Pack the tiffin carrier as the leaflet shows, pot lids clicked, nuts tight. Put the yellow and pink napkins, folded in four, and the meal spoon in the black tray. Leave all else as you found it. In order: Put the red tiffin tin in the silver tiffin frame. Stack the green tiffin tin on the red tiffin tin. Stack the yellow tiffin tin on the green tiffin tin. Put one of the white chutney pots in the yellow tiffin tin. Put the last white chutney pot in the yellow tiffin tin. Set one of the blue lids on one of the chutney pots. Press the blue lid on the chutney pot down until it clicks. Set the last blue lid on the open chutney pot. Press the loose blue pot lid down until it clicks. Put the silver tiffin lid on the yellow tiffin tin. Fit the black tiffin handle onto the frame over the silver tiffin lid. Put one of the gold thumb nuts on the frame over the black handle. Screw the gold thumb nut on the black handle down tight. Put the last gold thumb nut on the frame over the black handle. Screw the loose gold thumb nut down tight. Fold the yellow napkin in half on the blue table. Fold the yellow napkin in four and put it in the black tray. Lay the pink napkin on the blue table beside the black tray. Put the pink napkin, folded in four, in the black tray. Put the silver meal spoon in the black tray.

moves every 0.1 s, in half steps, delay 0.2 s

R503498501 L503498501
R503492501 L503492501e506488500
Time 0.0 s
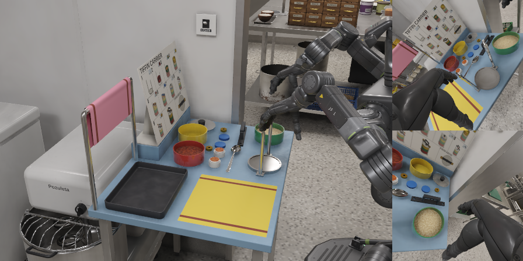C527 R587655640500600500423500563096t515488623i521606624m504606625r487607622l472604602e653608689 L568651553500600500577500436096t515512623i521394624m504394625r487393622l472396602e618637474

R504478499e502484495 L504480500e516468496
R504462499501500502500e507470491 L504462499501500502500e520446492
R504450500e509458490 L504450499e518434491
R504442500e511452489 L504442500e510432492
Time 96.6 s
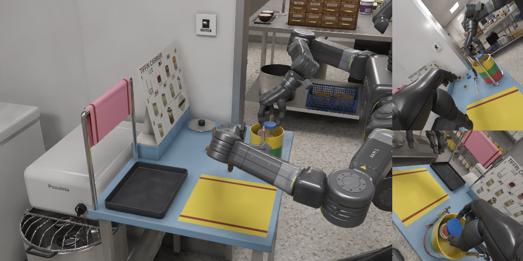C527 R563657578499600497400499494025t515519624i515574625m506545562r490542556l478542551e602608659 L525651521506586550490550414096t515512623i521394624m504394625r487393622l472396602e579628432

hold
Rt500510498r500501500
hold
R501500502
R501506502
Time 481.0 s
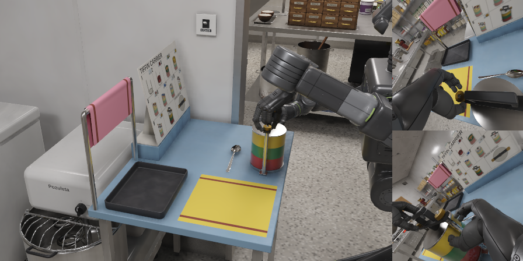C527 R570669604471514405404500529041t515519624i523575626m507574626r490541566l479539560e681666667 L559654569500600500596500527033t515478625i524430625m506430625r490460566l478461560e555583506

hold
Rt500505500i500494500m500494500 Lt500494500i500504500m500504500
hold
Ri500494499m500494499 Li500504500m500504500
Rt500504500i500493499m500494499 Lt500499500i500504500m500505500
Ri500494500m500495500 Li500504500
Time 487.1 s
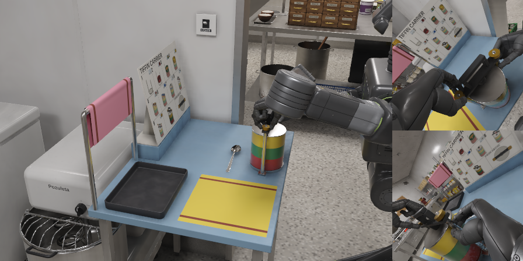C527 R570669603472514405404500528005t514534624i523554625m506555625r490543555l478542551e680667666 L559654569500600501576501435013t522466623i525440625m505436625r490457556l478459551e554590478

Lt491458474i492518492m499528484
L498498494500506500500i495523489m499526486
Lt501459473i498523489m498527486
L492498486
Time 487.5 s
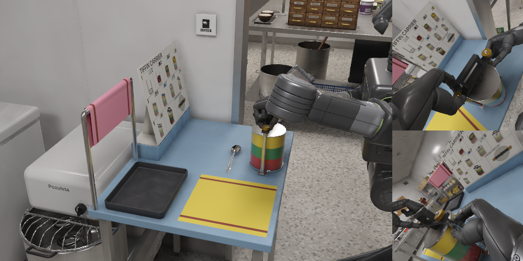C527 R570669603472514405404500528006t514534624i524554626m506556626r490543555l478542551e680667666 L559654570500600501569501427009t522461622i520440624m508435625r490457556l478459551e554591476

hold
Rt504527488m499486492 L501498491t495495497i501508497m500506497
L512498508502502499500t496518509i499496501m501481509
L516498517t495519509i499495502m502478510
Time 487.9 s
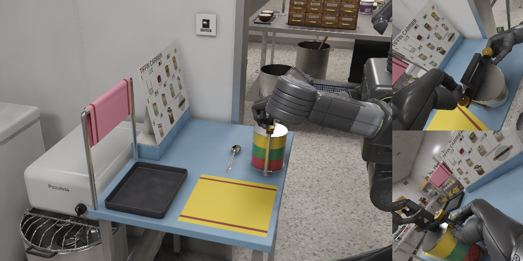C527 R569669602472514405404500528005t514535624i524555626m506557626r490543555l478542551e680667666 L558654568500600501569500428000t527440612i518444622m505456615r490457556l478459551e554591475

Lt495518507i499494501m501483506
L507500506t496517506i499494501m501491502r500501501l500500501
Lt498516505i499495500m500495500
Lt495529507i501488501m500491500r500500503l500501501
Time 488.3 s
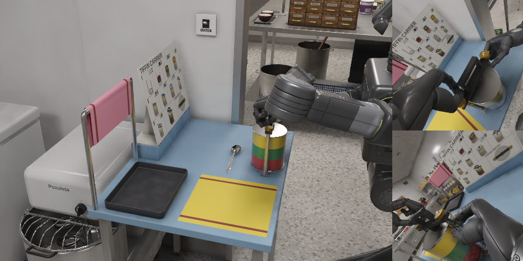C527 R569669603472514405404500528005t515535624i524555626m505557626r490543555l478542551e680667666 L559654571500600502568501427000t524451617i518438624m506434625r490457556l478458551e554591477

Lt492536507i502488501m500493500r500501504l501502505
Lt489541507i504491501m500496500l501501504
L506506493t487544505i503497501r501503504
Rt503526489i497484493m500485492 Lt486546504i504499501r500502504l501501503
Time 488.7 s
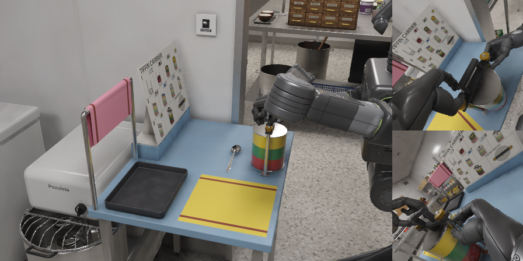C527 R569669603472514405404500528006t515535624i524555626m505557626r490543555l478542551e680667666 L559653572500600502568502427019t522460619i520426625m506425625r490458560l478460555e554590477

L504510490t485545502
L501506491t485544501i502500500r500500502l500501503
L498500494t484541499r500500502
L497496493t484538499
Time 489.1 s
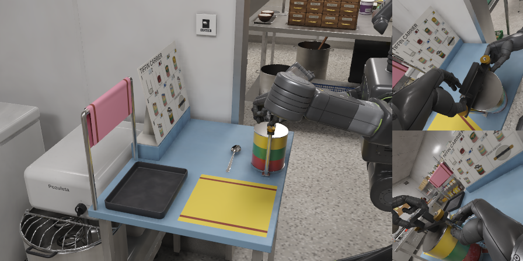C527 R569669602473513405404500528006t516535624i526555626m506557626r490543555l478542551e680667666 L559652573500600503568502427031t520472622i524426626m506425625r490460564l479461558e554590478

L499492492t486530497r500499501l500500501
L501482491t490518498
L502474499t506484502
Rt503527488i495486494m499487493 L501482502t510476503
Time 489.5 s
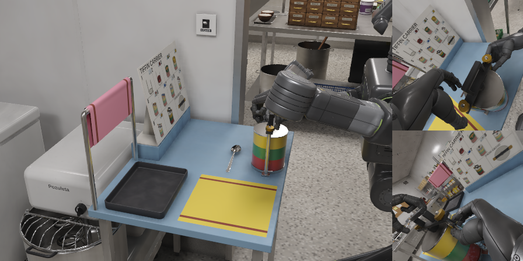C527 R569669603472514405404500528005t516535624i526554626m506556626r490543555l478542551e680667666 L558649571500600501568501427066t504507621i524426626m506425625r490460566l478461559e555589477

Lt509479502
hold
Lt502495500
hold
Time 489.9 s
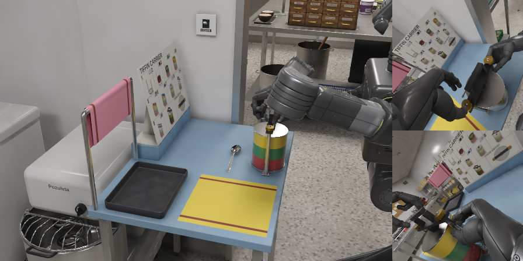C527 R570669603472514405404500528005t516535624i526554626m507556625r490543555l478542551e680667666 L558647572500600501568501427042t514483625i524426626m506425625r490460566l478461560e555588477

Rt501514495i497493497m499493497
R501498502t500499500i500500501m500499500
Ri500501500m500501500
Rt500499500i500502500m500502500
R502498499t500499500i500502499m500502500
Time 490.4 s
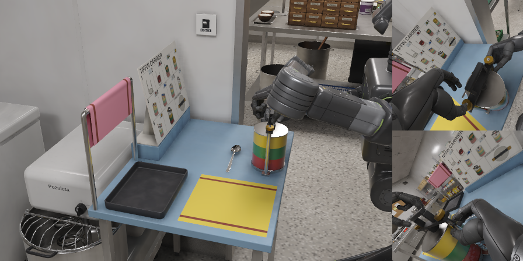C527 R570669604472514405404500528008t516533624i526555626m507557626r490543555l478542551e681667666 L558647572500600501568501427040t515481625i524426626m506425625r490460566l478461560e555588477

Rt500498499i500503499m500503499
Rt500493499i500511499m500508499r500499504l501498503
Rt500488500i499516499m500513499l500499503
Rt500488500i499515500m500513500r500498507l501498506
